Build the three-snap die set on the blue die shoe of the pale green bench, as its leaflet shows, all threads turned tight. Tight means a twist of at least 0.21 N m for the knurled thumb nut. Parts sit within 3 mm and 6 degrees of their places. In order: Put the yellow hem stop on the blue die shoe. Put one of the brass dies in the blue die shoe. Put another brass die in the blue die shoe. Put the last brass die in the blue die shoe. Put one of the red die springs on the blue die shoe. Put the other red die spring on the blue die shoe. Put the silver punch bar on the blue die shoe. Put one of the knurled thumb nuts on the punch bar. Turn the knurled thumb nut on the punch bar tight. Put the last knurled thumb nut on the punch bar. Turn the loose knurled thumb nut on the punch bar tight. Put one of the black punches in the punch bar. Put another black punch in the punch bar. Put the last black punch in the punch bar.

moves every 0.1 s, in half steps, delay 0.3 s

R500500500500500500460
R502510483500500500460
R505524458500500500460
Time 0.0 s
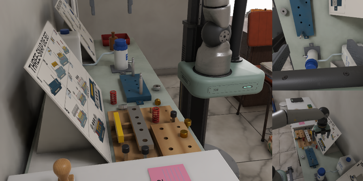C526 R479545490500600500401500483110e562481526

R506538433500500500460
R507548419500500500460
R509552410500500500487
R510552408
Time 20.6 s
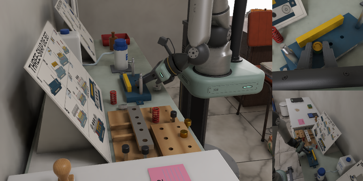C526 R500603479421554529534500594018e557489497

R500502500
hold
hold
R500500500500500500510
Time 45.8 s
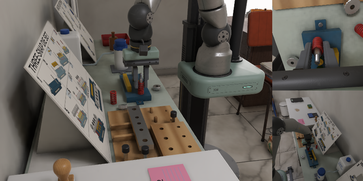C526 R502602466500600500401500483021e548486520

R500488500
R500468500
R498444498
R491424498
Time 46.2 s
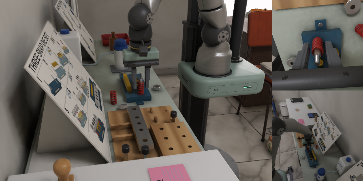C526 R502602467500600500401500483030e547486520

R469436490
R436472479
R414508470502500498506
R411528468
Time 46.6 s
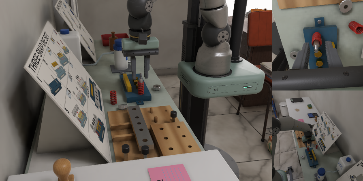C526 R501591466500600500401500483030e554483522

R429540475
R458548485e448530485
R482540494e470518494
R493518497498500502500e489506498
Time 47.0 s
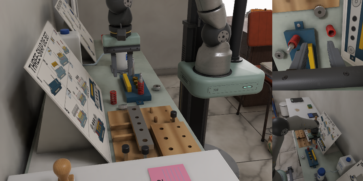C526 R485590461501600500401501483036e540489518

R500504498
hold
hold
R500528500
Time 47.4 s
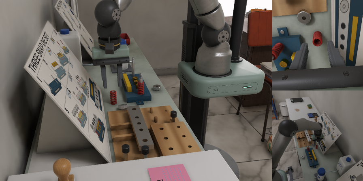C526 R479597459501600500402501483036e533493516

R500554500
R500546500
R502522502
R500508502
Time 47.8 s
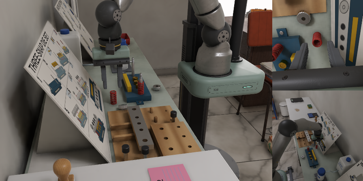C526 R479602459500600500402500483036e530495514

R500504500
hold
R500500500500500500464
hold
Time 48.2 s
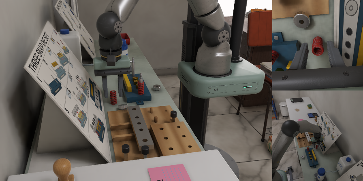C526 R479606459500600500402500483036e529496514

hold
hold
hold
hold
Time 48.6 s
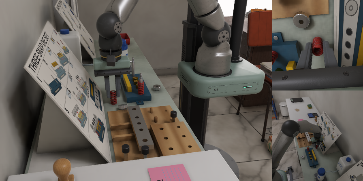C526 R479606459500600500402500483020e529496514

R500482500
R500460500
R500434502
R501416506
R507410521
R512418538
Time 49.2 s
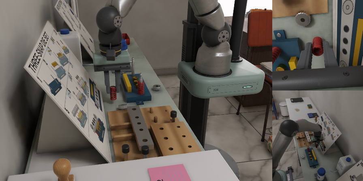C526 R479601459500600500402500483020e531495515

R522438561
R527460578
R530476588
R530484590
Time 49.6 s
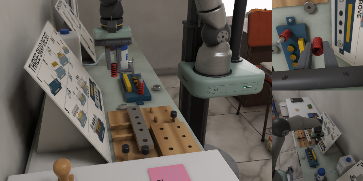C526 R481582465500600500402500483020e541488520

R530486592
R528488592
R530492592
R530500588
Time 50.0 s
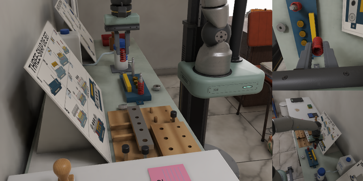C526 R488577484500600499402500483020e557482527

R520520563
R509534533
R503526512
hold
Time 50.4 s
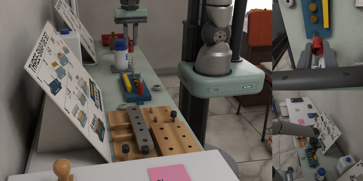C526 R495577504500600499402500483020e572479531

hold
hold
R502506500502500502500
R500512500504500501500
R500520500
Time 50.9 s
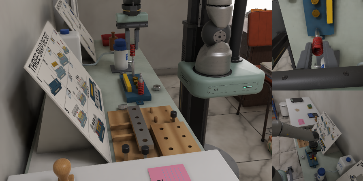C526 R495581506500600500402500483020e571479531

R500526500
R500528500
R500528500
R500536500
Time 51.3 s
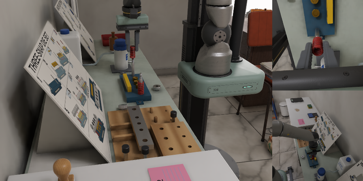C526 R495584506500600502402500483020e568479531

R500546500
R500550500
R500548500
R500538500e471506506
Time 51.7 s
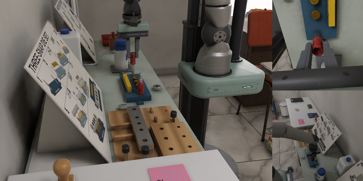C526 R495590506500600502402500483020e565480531

R500524500
R500512500
hold
hold
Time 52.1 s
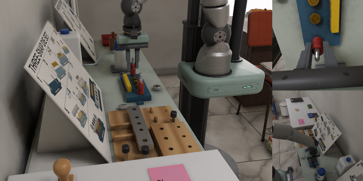C526 R495600506500600502402500482020e558481531

R500504500500500500510
hold
hold
hold
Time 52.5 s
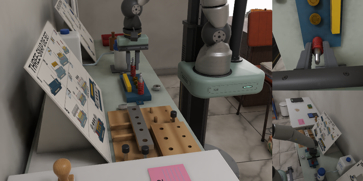C526 R495601506500600502402500483020e557482531

R500488500
R500466500
R501442496
R502422489
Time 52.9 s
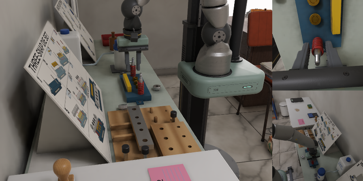C526 R495601506500600502401500483030e557482531

R501430467
R503460432
R504488405
R506500398
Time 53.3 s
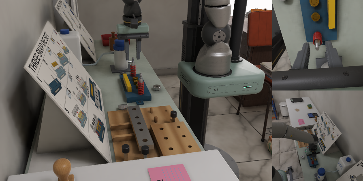C526 R495588504499600502401500483030e565480531

R508504398
R506506398498500500500
R504508399498500500520
R505506401498500500500e448518470
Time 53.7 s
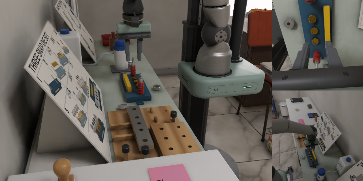C526 R497585484500600502401500483030e562481528

R506506398e448522466
R506506398
R506506396
R506506398
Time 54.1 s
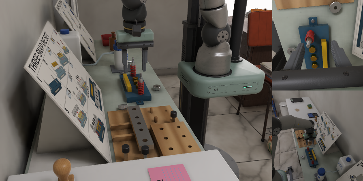C526 R498586462500600501401500483050e551484522

R507506400498500500500
R507506400
R505512401
R506522405498500498500
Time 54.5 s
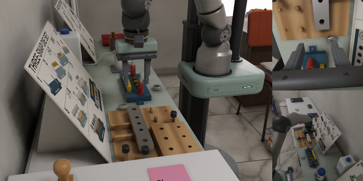C526 R499588436500600501401500483050e539492508

R506534423
R503548456
R500542484e484520483
R499520496e489508498
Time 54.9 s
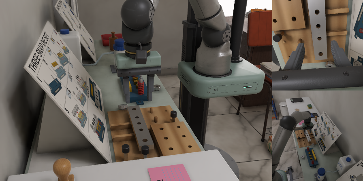C526 R500591418501600501401501483050e534499497

hold
hold
R500524500
R500548500
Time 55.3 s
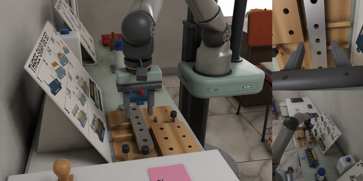C526 R500598414500600500401500483050e531504491

R500544500
R500524502
hold
hold
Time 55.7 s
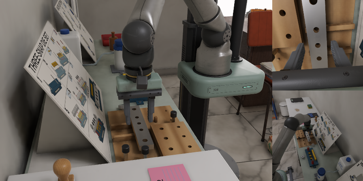C526 R500605414501600500401501483050e530506490

R500500500500500502460
R500500500500500502460
R500500500500500500465
hold
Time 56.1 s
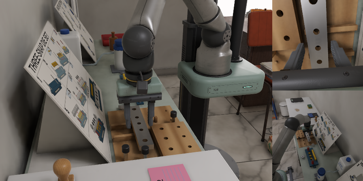C526 R500606414500600500401500483049e529507489

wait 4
R500480500
R500456502
R500426508
R499412523
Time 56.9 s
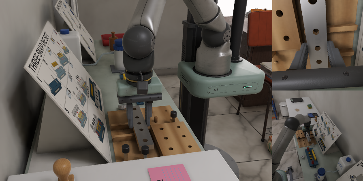C526 R500607414500600500401500483036e529507489

R499418549
R498438574
R497462591
R498482601e532460571
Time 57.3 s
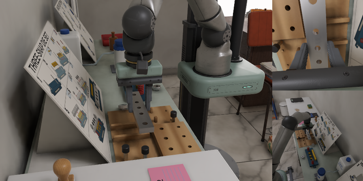C526 R500592417500600500401500483036e533501494

R498490603
R496488605
R498488605
R496488603
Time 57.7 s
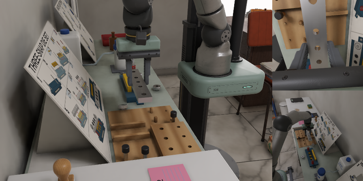C526 R500584435500600500401500483036e541491509

R498488603
R498490603
R496494603
R497500599
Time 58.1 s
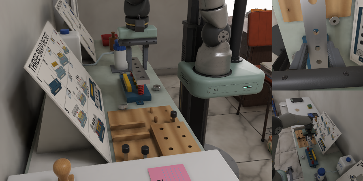C526 R499581458500600500401500483036e552484521

R499520572
R498536539
R499526515
hold
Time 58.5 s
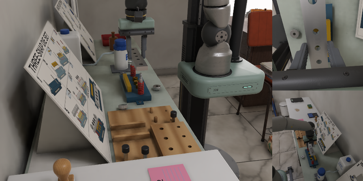C526 R499580481500600500401500483036e565480528

R500498502
hold
R500500500
R500506498500498500500
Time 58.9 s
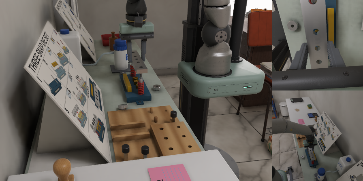C526 R499586486500600500401500483036e564480528

R498514500
R498518500
R500520500
R502522500
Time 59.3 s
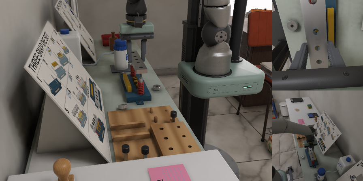C526 R499587486500600500402500482036e563481528

R500524500
R500524500
R500522500
R500514500
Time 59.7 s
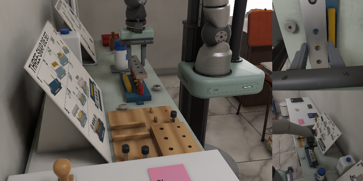C526 R499592486500600500402500482036e560481527

hold
hold
R500504500500500500510
R500504500500500500508
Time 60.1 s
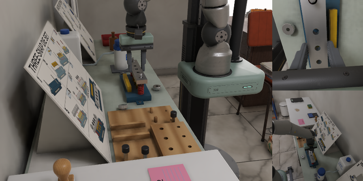C526 R499595486500600500402500482035e558482527

hold
hold
R500490498
R500472498498502498500
